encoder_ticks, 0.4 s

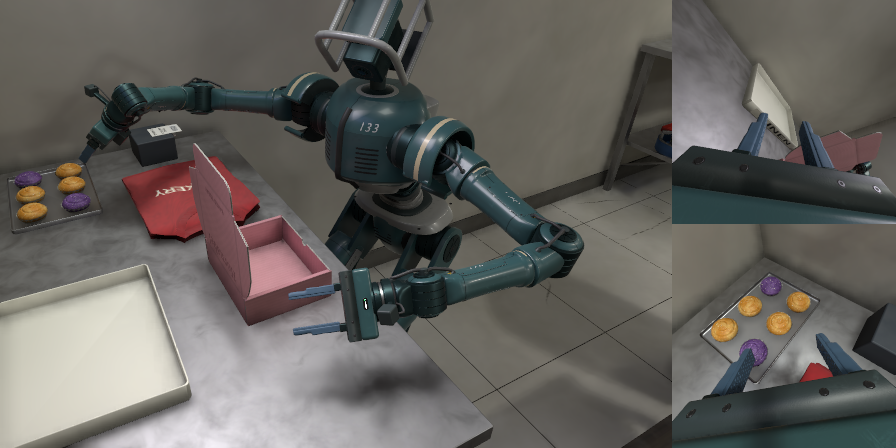R joints 87 59 -69 90 -140 110 70, 535 -492 1001, 26 -66 -70, -85 -50 16, 86. L joints 41 77 -40 101 -35 21 -15, 570 323 1002, 79 -61 -9, -35 -56 75, 45. Torso joints 280. Base. Camera 978 815 1596, -59 -59 -55, -71 70 1
3037,2716,1265,3075,460,3295,2848,86,2516,2922,1597,3193,1645,2285,1873,45,280,0,0,2048

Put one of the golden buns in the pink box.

3016,2728,1234,2942,436,3119,2885,86,2618,2917,1542,3190,1390,2353,1814,45,281,0,0,2048
